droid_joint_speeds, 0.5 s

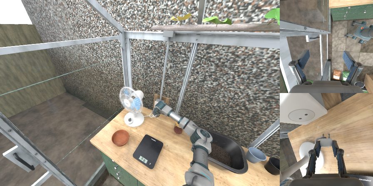R joints 63 68 -55 83 -120 75 -83, 578 -560 110, 43 -23 -88, -90 -15 -40, 35. L joints 152 -13 129 67 46 93 -104, 524 320 487, 26 -12 -96, -91 -37 -20, 96. Torso joints 408. Base. Head -33 33. Camera 75 -52 821, 70 -46 -55, -55 -84 0

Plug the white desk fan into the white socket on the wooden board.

[0.14, -0.07, -0.12, -0.05, -0.24, 0.09, -0.55, 0.74, 0.00, 0.00, 0.00, 0.00, 0.00, 0.00, 0.00, 0.00, 0.000, 0.000, 0.000, 0.000, 0.00, 0.00]
